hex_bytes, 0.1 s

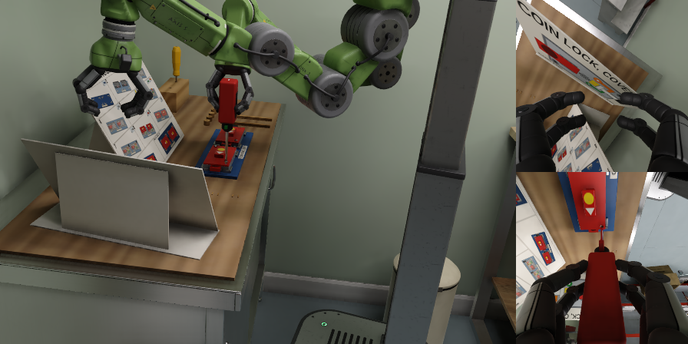R -49 428 1341, -7 87 -49, 99 1 -12, 35, tips 19 -25 146, 18 25 146, -18 25 146, -18 -26 146. L -265 356 1026, -13 99 -5, -91 -14 -38, 45, tips 18 31 131, 18 -30 131, -18 -30 131, -18 29 130. Base. Camera 621, 3 41 91, 100 -6 0

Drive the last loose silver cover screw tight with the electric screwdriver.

80F801812800800800D7D800800800800800800800800800800800800800800800800800800A57800800800800800800800800800800800800800800800
